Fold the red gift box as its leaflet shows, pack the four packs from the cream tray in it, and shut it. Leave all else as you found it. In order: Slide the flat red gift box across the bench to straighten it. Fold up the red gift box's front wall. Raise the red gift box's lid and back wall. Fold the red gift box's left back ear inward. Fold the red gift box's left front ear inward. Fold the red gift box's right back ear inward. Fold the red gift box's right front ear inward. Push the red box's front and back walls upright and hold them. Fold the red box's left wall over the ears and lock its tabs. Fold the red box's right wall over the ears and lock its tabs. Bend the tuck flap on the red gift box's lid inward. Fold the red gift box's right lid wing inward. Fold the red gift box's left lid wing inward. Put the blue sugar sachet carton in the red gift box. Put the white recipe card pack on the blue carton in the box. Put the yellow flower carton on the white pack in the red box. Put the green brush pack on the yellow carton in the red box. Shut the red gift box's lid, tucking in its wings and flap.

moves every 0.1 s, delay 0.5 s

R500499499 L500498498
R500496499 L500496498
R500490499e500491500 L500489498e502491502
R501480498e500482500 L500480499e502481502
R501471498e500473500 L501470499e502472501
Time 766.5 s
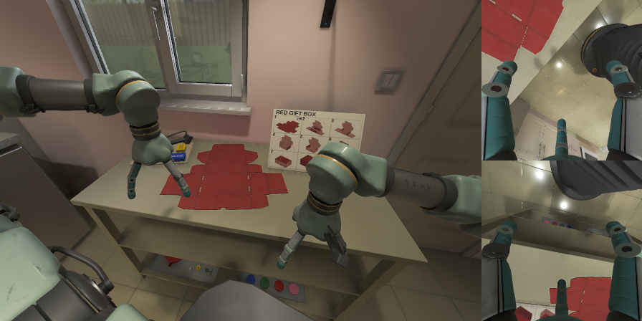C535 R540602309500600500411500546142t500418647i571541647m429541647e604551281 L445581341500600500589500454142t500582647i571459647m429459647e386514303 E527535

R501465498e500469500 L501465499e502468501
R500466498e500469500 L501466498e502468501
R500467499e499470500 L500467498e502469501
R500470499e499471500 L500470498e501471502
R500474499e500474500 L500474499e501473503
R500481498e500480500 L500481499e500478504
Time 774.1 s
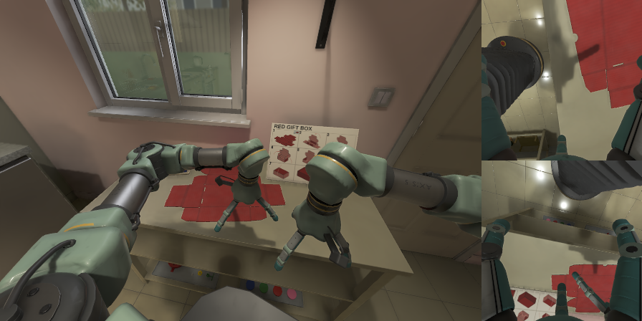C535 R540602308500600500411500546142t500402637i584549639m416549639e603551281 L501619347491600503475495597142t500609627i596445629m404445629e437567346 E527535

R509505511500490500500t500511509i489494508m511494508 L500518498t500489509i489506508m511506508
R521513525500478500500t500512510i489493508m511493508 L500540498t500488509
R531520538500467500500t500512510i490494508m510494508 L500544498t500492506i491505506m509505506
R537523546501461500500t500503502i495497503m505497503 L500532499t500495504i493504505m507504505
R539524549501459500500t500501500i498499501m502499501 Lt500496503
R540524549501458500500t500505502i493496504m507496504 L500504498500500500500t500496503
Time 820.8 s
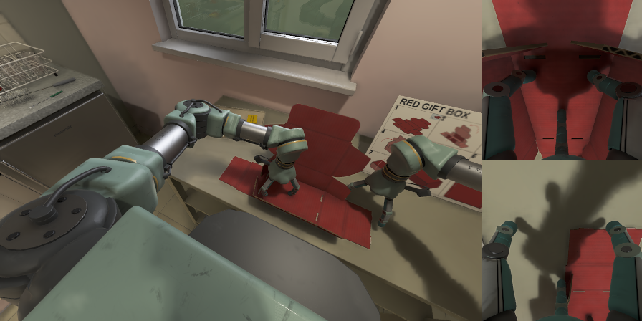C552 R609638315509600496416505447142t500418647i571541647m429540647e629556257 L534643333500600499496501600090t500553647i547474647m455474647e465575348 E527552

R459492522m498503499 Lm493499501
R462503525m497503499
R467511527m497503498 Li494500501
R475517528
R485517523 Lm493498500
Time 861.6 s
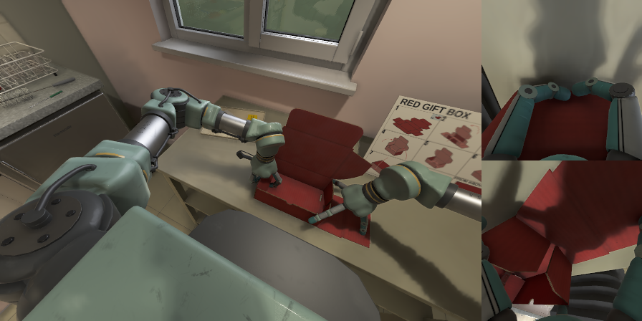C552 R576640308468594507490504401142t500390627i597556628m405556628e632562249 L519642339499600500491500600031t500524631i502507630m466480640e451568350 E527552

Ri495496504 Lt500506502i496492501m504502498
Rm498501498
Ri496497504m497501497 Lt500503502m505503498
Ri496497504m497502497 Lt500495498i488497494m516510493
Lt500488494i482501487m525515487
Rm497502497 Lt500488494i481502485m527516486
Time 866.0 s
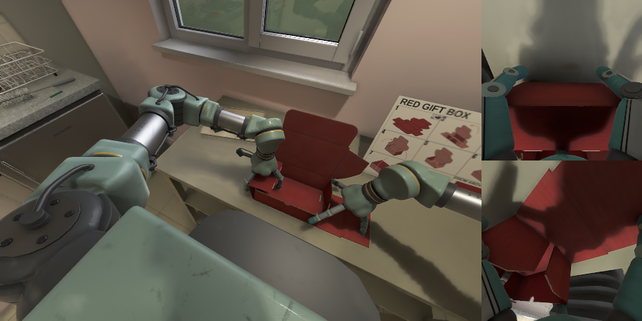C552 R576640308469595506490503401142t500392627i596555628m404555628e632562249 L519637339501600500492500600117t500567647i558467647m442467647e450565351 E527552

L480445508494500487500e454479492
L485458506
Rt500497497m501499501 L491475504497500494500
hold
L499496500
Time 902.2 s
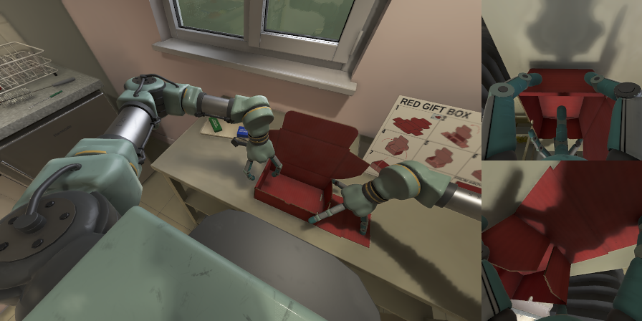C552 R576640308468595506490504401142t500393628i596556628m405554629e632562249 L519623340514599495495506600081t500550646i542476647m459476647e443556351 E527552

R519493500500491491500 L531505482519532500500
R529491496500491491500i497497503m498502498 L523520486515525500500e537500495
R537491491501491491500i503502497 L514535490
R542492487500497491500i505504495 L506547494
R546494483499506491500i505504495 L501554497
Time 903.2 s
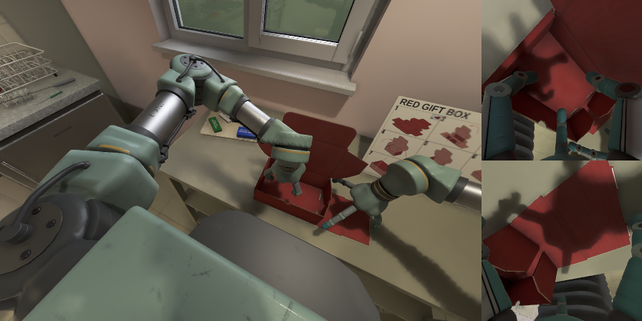C552 R587639307480598503502503400142t500391627i592552632m404556628e632556248 L538626330519595525559468575084t500550646i543475647m457475647e470551351 E527552

R550496472496542490500
R550497474496543491500e505495476 Le500511499
R551497475495543491500 L499513502i498497502m498497502
R543498479496536492500 Li498496502m498495502
R528498486497524494500 L499512503501500499500i498495502m497495502
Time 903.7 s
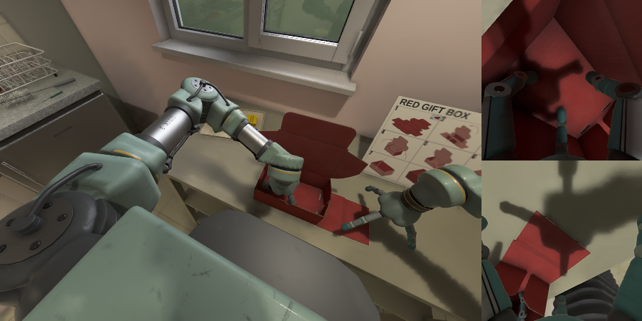C552 R608638297494600503464501407142t500392627i595555629m405555629e638553234 L539642330520595525559468574084t500550646i544476646m457476646e471563350 E527552

Li497495503m497494503
Li497494503m496494503
Li497494503m496493503
R500499500
Li497494502m496493502
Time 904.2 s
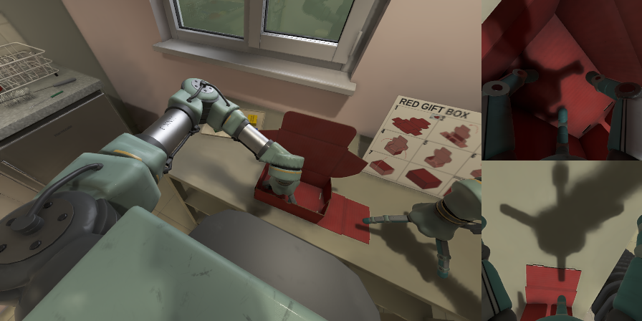C552 R627636288506600498421503438142t500391627i595555629m405555629e640551226 L539642330519595524559469574083t500550646i545478645m458478645e471562351 E527552

Rt500501501i499499501m501500501 Li497494502m495493502
Rt500507506i493496506m506496506 L498514501m495493502
Rt500517513i485491512m515491512 Lm495493502
Rt500523516i480488515m521488515 Li496494502m494492502
Rt500520513i482490512m518490512
Rt500511507
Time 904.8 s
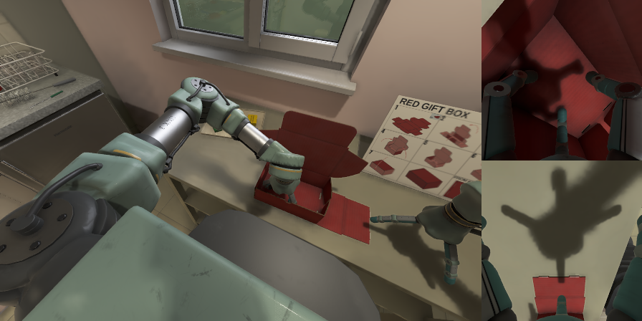C552 R630636287508600496417505444142t500391627i595555629m405555629e640551226 L539641331520595524560469574084t500550646i545476646m458476646e471562351 E527552

Li496493502m494492502
hold
Lm493492502
R499502501 Li496493502m493491502
R500507503500499501500
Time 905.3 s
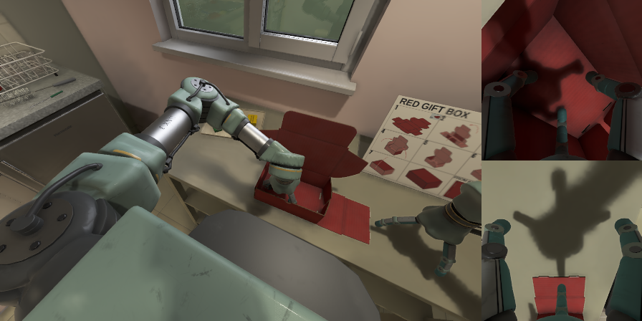C552 R630636287508600496417505444142t500416645i575543645m426543645e640551226 L539641331520595524560469574084t500550646i544475646m457476646e471562351 E527552

R500511505
R500514506501498502500
R499513506 Lm492491501
R497512505
R495509505
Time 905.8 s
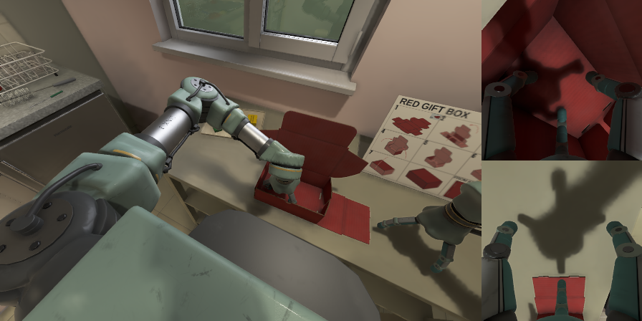C552 R630636287508600496418504444142t500418647i571541646m429541647e640551226 L539641331520595524560469574084t500550646i544475647m457475647e471562351 E527552

R493506504
R492504504 Lm492491501
R491501504
R492500504
Lm491490501
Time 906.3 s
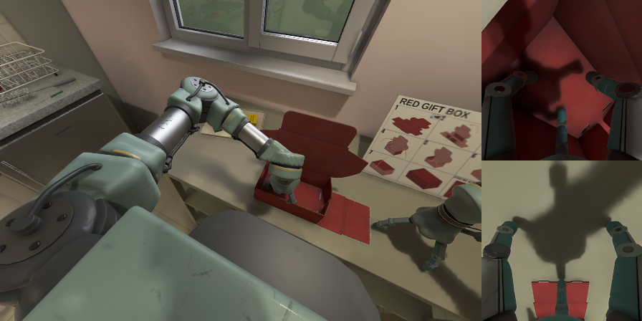C552 R629641289506600497418503442142t500418647i571541646m429541647e640554228 L539641331520595524560469574084t500550646i544475647m457475647e471562351 E527552

hold
Rm495503498
Rm493504497 Lm491490500
Rm492504497
Rm491505496
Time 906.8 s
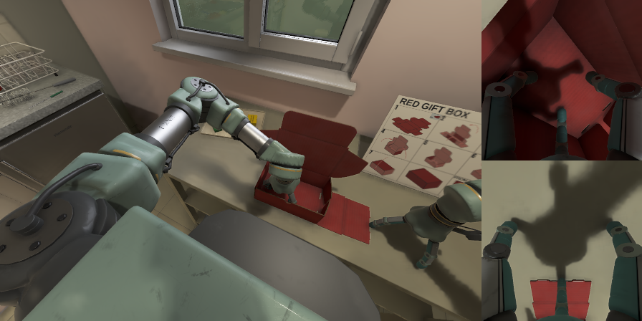C552 R627642290506600498418504442142t500418647i571541646m433539648e639555230 L539641331520595525560469574084t500550646i544475647m457475647e471562351 E527552

R499498500m490505495 Li497494501
R499495500500500501500m489505495 Lm491490501
R499492500501500503500m489506495
R499489501502500505500m489506495 Lm490490501
R497490501504500509500m488506494
R496491502506500513500m488506494
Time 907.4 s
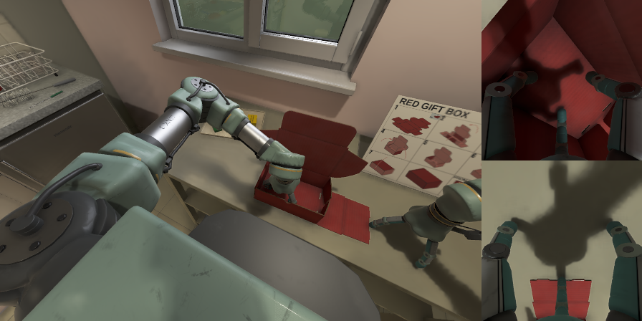C552 R627642290506600498418503442142t500418647i571541646m433539648e639555230 L539641331519595525560469574085t500550646i544475647m457475646e471562351 E527552

R494493503507500516500m487507493
R491495504509500519500
R488497506510500520500m485509492
R485499507510500521500 Li497494502
R482500509508500518500m483510491
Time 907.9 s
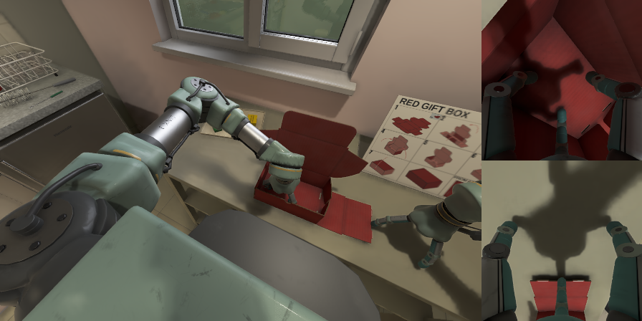C552 R627640290499600501418499442142t500418647i571541646m433539648e640554226 L539641331519595525560469574085t500550646i544474646m457475646e471562351 E527552

R480501509505500511500m482510491 Lm489490501
R477502510501500502500m482510491 Li497494502
R476502510496500492500
R478504510492500485500m498500499
R480507509490500480500m507495505 Li498494502
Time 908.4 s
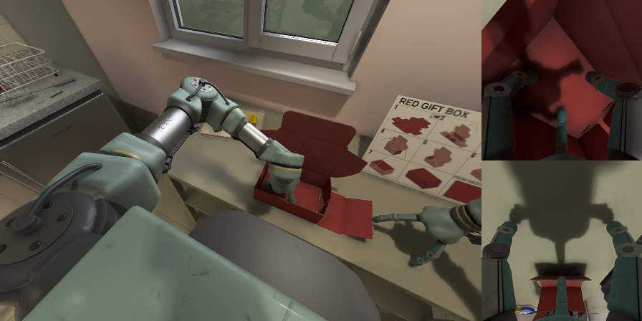C552 R623638292474596512420486442142t500418647i571541646m433539648e640558219 L539641331519595525560468574085t500550646i544474646m457475646e470562351 E527552

R480512509489500478500m514491511e492492548 Lm489489501
R479515509488500476500m523486517
R479515510489500477500m531481523
R479514509491500481500m538477527 Li500494501m490489501
R485511506494501488500m545472531
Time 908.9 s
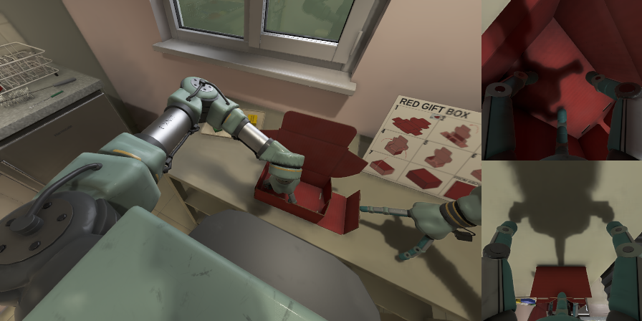C552 R616638296477597511420488442142t500418647i571541646m405555629e640558224 L539641331519595525560468574084t500550646i543475647m456475646e471562351 E527552

R493506502497501496500m552468531
R499502499500501502500m559464529 Li502494502
R502499498502501506500m562462526 Lm492489501
R502499498503501508500m563462523 Li503494502
R500499499504501510500
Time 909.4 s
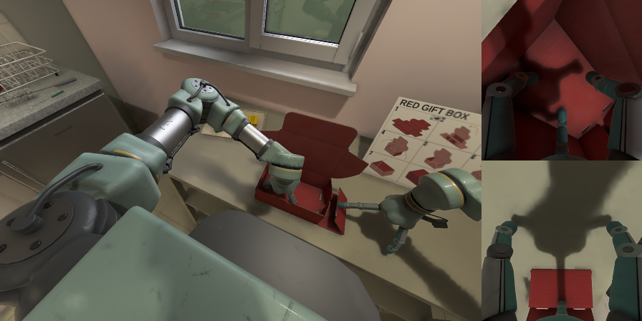C552 R608641300497600502419499442142t500418647i571541646m400558624e638557239 L540642331520595525559468574084t500550646i542475646m455475647e472562350 E527552

R496501500504501510500 Li503493502m492488501
R493502502503501509500 Li503493502
R489503504503501508500
R487504505503501508500 Li503493501m492488500
R488505505502501506500
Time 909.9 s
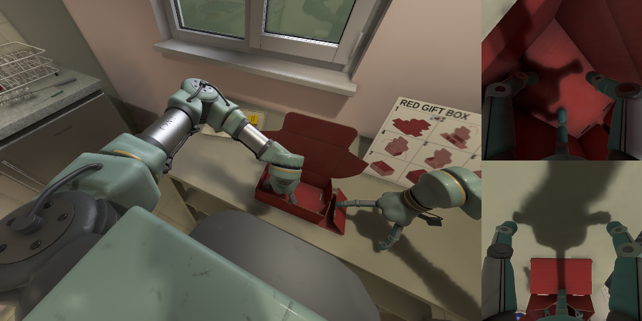C552 R604638302484598508419492441142t500418647i571541646m417548640e639558235 L540642331520595525559468574084t500550646i542475646m455475647e472562351 E527552

Rm533479504 Li503494501
Rm528482503
R501504499499500499500m523485502 Li503494502m491489501
Rm520487502 Lm490489501
Rm517489502
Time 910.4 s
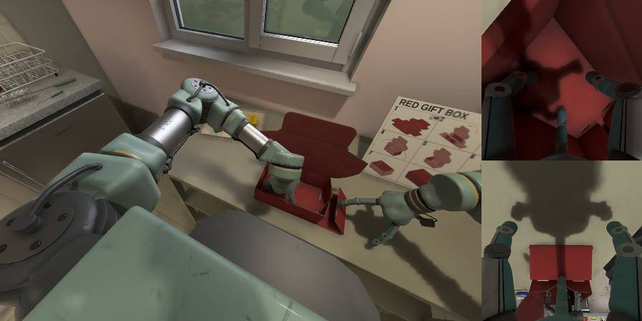C552 R598636304469594515421484441141t500418647i571541646m438536650e639561232 L540642331520595525559468574085t500550646i544474646m457475647e472562351 E527552

Rm515491502
Rm512492502
Rt500509500i492495500m495503498
R502502499t500512499i489493500m491506496
R502500499t500512499i490494500m491506496 Li503495502m489489500
R500497500500500500500t500509499i490494499m493504497
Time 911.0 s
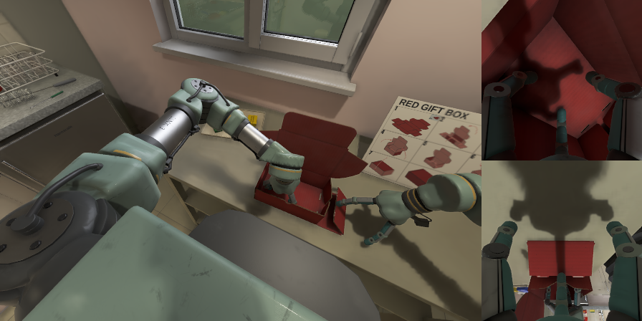C552 R596637305467593515422482440139t500418647i571541646m441534651e638562232 L540642331520595525559468574085t500550646i544474646m457475647e471562350 E527552

R499496500t500507500i490494500 Li502495502
R498496500501500501500t500506500i489494500
R498496501t500505500i489494500
R499496501500500501500t500505500i489494500 Lm488489501
R499496501500500501500t500505500i495497500
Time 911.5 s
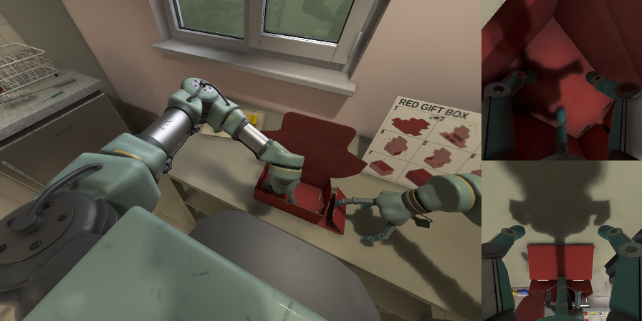C552 R597637304468594515421483441126t500433646i558533647m432539648e638562232 L539642331520595525559469574085t500550646i544474646m457475646e471562350 E527552

R499496501t500505500i496497500
R499496501501500501500t500505500i497498500
R499496500501500502500t500505500 Lm488489501
R499496500t500505500
R499496500t500504500 Lm487489500
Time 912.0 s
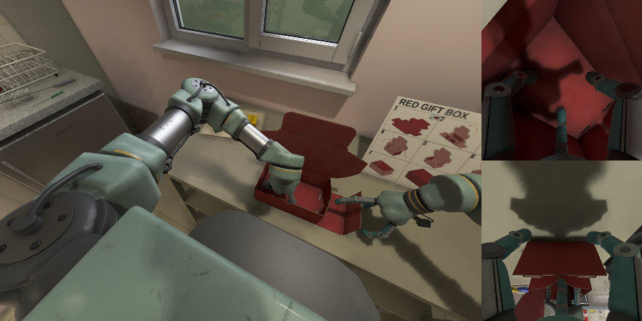C552 R596636304467593515421482441111t500441646i543525646m430540647e638562232 L539642331520595525559468574085t500550646i544475646m457475646e471562350 E527552

R499496501500500501500t500504500
R499496501500500501500t500503500
R499496501t500503500
R499496500501500501500t500503500
R499496500t500493500i499500500m501500500 Li503495502
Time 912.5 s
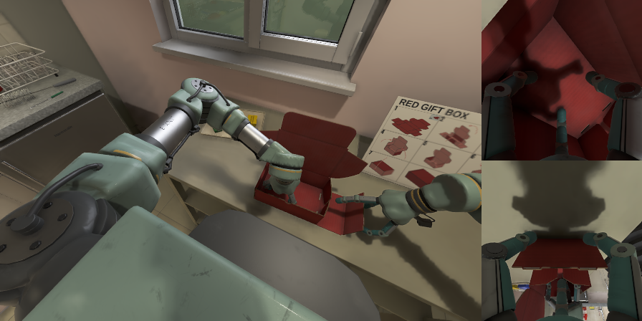C552 R596635304465592516422481441103t500449646i540523646m430540647e638561231 L539642331520595525559468574085t500550646i544475646m457475646e471562350 E527552

R499496500501500502500t500501500i490495499m514492503 Lm487489500
Ri499500500m503499500
Rt500505500i502501500m507496499
Rm506496498 Lm486489500
Rm508495499
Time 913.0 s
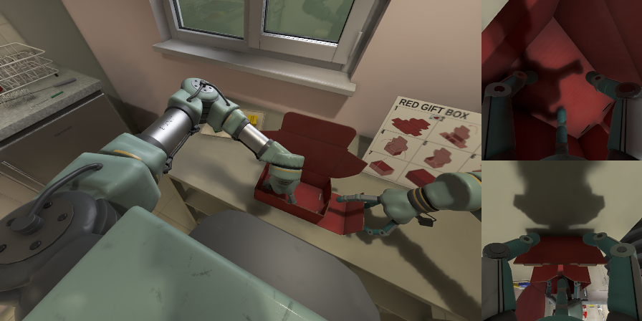C552 R596633304464592517422481440101t500452646i540523646m430540647e639561230 L539642331520595525559469574085t500550646i544475647m457475646e471562350 E527552

Rm509495499
Rm510494500
Rm511494500
Rm511494500
Rt500507499i492495499
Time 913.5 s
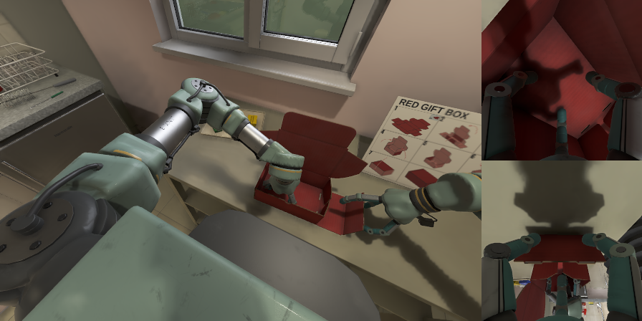C552 R596633304463591517422480440089t500454646i539523646m442533647e639561230 L539642331519595525559469574084t500550646i544475647m457475646e471562350 E527552

R499499501t500516497i481489496m516491498
Rt500500501i499500500m502499500
Rt500493501i508505501
Li504495501m486488500
Rt500496500i506503501
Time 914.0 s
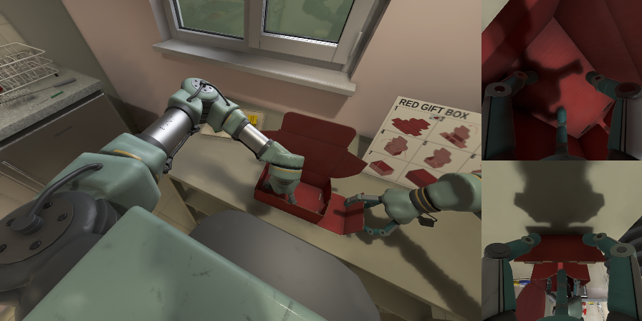C552 R596633304463591517422480440075t500456646i538522646m458524646e639561230 L539642331519595525559469574084t500550646i543475647m457475646e471562350 E527552

hold
hold
R499497501501500502500 Li504495502m485488500
R498493501502500505500
R494489503503500507500
